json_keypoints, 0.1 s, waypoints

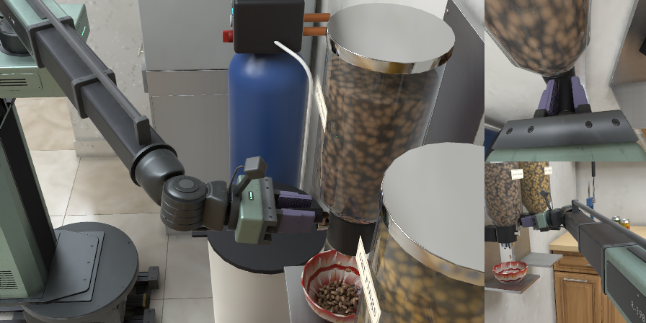R 654 -720 1210, 99 0 -16, 0 -100 0, 24. Base. Camera 535 -1331 1836, 3 76 -65, 100 -4 0
{"arm": {"points": [535.8, -720.5, 1229.1, 654.2, -698.4, 1209.8, 654.2, -742.3, 1209.7]}, "base": [0.0, 0.0, 0.000]}

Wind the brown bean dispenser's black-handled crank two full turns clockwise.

{"arm": {"points": [537.8, -739.1, 1222.3, 653.7, -719.6, 1191.1, 653.7, -758.5, 1191.2]}, "base": [0.1, 0.0, 0.000]}
